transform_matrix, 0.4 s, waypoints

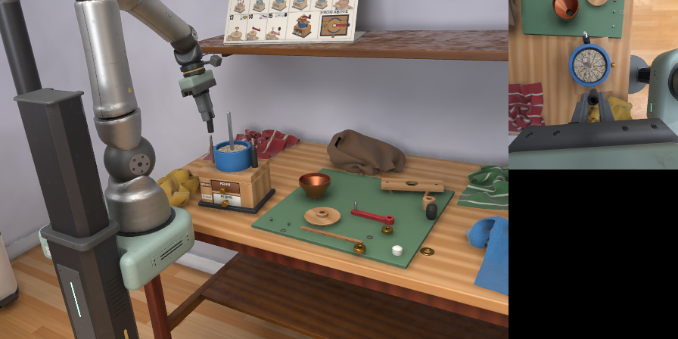R 373 25 263, 2 -22 -98, -100 -10 0, 17. Base. Camera -669 -827 649, 76 52 -39, 53 -84 -8
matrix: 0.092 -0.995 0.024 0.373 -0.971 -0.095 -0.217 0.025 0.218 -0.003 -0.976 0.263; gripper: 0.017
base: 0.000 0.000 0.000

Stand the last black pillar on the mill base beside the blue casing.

matrix: 0.123 -0.992 0.033 0.376 -0.970 -0.127 -0.208 0.031 0.211 -0.006 -0.978 0.258; gripper: 0.000
